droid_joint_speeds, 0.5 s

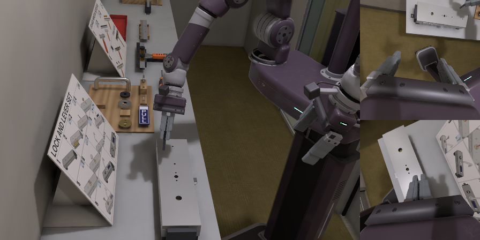R joints 7 8 79 64 75 30 53, 483 -130 175, 36 45 -82, 79 -61 1, 7. L joints 28 1 6 129 30 44 99, 345 254 381, 22 -28 -94, -52 -84 13, 94. Torso joints 874. Base. Camera 971 681 879, -46 -69 -56, -86 50 8

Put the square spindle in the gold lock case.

[-0.33, 0.36, -0.11, -0.24, -0.03, 0.03, -0.03, 1.00, 0.00, 0.00, 0.00, 0.00, 0.00, 0.00, 0.00, 0.00, 0.000, 0.000, 0.000, 0.000]
